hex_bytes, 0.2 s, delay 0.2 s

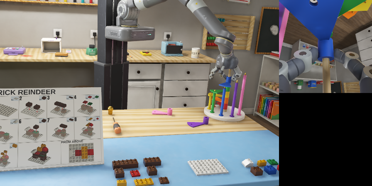R 521 364 1592, 33 79 51, -79 -6 61, 20, tips 0 -23 175, 30 94 176, 0 21 177, -30 94 177. Base. Camera 1311, 1 29 96, 100 -5 0

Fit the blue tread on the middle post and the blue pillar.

810808808800800800F6D800800800800800800800800800800800800800800800
